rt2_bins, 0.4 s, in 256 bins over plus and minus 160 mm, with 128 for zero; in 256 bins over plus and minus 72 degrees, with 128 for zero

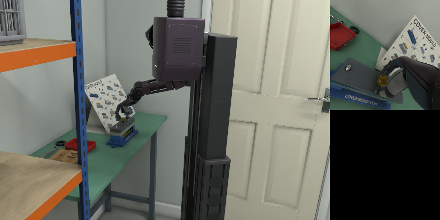R 189 -459 114, 0 -1 -100, 71 -70 1, 40, tips 13 13 104, 20 66 105, 5 66 105, -8 33 55, -18 32 50. Base. Camera 365 1139 663, -24 -93 -30, -97 24 4

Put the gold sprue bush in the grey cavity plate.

0 128 128 141 128 128 128 128 128 128 128 128 128 128 128 128 128 128 128 128 128 128 128 128 128 128
